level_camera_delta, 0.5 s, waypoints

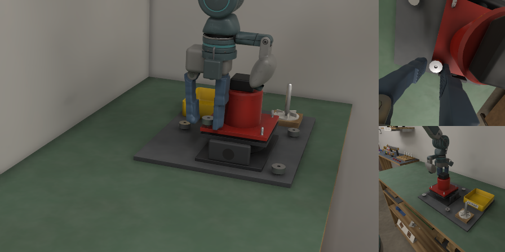R 66 400 1067, 0 100 0, 95 0 -32, 34. Camera 488, 1 36 93, 100 -4 0

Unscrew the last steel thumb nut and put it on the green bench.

R484500496500616500500
